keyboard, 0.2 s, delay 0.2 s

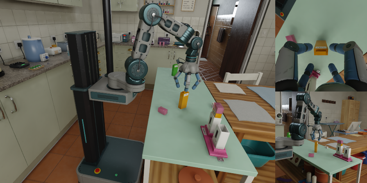R 313 376 865, 0 100 -1, 97 0 -24, 72, tips 0 -45 158, 45 0 158, 0 45 157, -45 0 157. Base. Camera 534, 1 44 90, 100 -3 0

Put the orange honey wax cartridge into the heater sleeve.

-
